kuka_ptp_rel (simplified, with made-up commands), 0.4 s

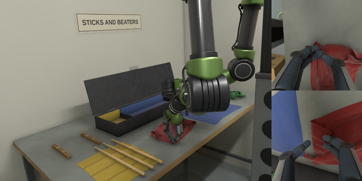R joints -34 0 83 -51 -113 -66, 388 -151 844, 0 -31 -95, -4 95 -31, 32, tips 0 -25 145, 12 24 147, -12 24 147. L joints -47 -25 105 -37 -60 -113, 294 78 817, 0 0 -100, 99 13 0, 0, tips 0 5 145, 12 -3 147, -12 0 145. Torso joints 750. Base. Camera -289 822 1295, 72 -65 -24, -68 -73 -8

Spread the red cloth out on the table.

R: PTP_REL {A1 -0.03, A2 0.34, A3 -1.78, A4 0.47, A5 0.90, A6 1.23}
R: GRIP(31.3)
L: PTP_REL {A1 -0.10, A2 -0.12, A3 0.72, A4 0.17, A5 -0.53, A6 -0.32}
